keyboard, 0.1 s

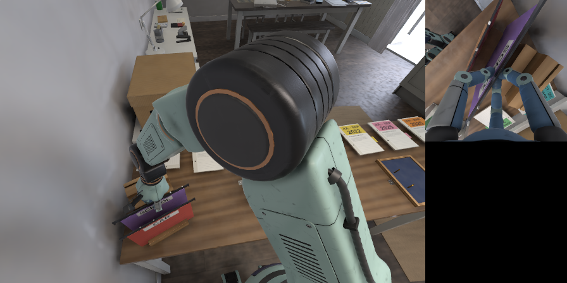R -198 604 233, -18 98 -10, -52 0 86, 0, tips 0 -10 146, 4 5 145, -6 5 143. Base. Camera 1538, 0 77 64, 100 0 0

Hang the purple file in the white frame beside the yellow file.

> r5 z31
